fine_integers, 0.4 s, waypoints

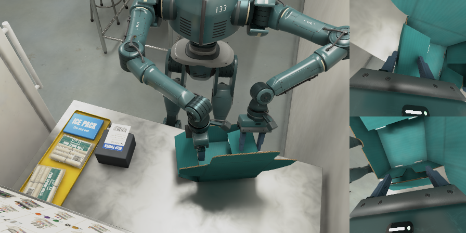R 536 41 124, -2 7 -100, 97 23 0, 92. L 499 219 94, 44 -1 -90, 21 -97 12, 53. Base. Camera 1072 44 1005, -59 -10 -80, -15 99 -1
53620,4056,12352,-19172,-24163,-654,9157,49872,21913,9362,29763,3588,6896,5320,0,0,0

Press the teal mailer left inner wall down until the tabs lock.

53960,2761,11354,-19160,-24166,-621,9156,49837,21965,9190,29782,3588,6837,5273,29,10,-2
